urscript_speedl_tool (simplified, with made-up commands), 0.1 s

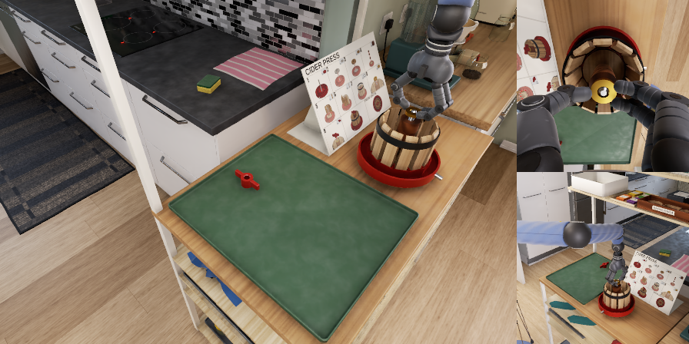R 440 530 798, 0 100 1, 66 1 -75, 32, tips 0 -29 159, 15 26 160, -15 26 161. Base. Camera 736, -1 69 72, 100 1 0

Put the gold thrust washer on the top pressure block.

speedl(in_tool([-0.004, 0.001, 0.026, 0.00, 0.00, 0.00]), a=5)
rq_move(226)
set_thumb([0.000, 0.000, 0.000])
set_index([0.000, 0.000, 0.000])
set_middle([0.000, 0.000, 0.000])
set_base([0.000, 0.000, 0.00])
